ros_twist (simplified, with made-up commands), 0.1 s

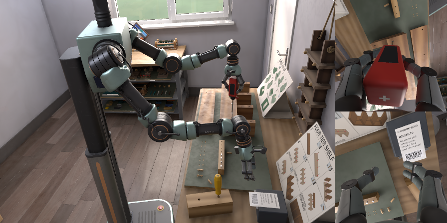R 605 -327 951, 22 -13 -97, -49 -87 0, 54, tips 0 -36 145, 12 35 146, -12 35 147. L 648 136 1119, 3 -4 -100, -82 57 -5, 35, tips 0 25 144, 12 -28 146, -12 -28 147. Base. Camera 270 -1148 1784, 0 86 -51, 99 -6 -10

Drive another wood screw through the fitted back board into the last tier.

right_twist: {linear: {x: -0.003, y: 0.000, z: 0.002}, angular: {x: 0.00, y: 0.00, z: 0.00}}
right_gripper: {position: 0.054}
right_thumb: {thumb_x: 0.000, thumb_y: 0.000, thumb_z: 0.000}
right_index: {index_x: 0.000, index_y: 0.000, index_z: 0.000}
right_middle: {middle_x: 0.000, middle_y: 0.000, middle_z: 0.000}
left_twist: {linear: {x: -0.004, y: 0.000, z: 0.002}, angular: {x: 0.00, y: 0.00, z: 0.00}}
left_gripper: {position: 0.020}
left_thumb: {thumb_x: 0.000, thumb_y: 0.000, thumb_z: 0.000}
left_index: {index_x: 0.000, index_y: 0.000, index_z: 0.000}
left_middle: {middle_x: 0.000, middle_y: 0.000, middle_z: 0.000}
cmd_vel: {linear: {x: 0.000, y: 0.000}, angular: {z: 0.00}}
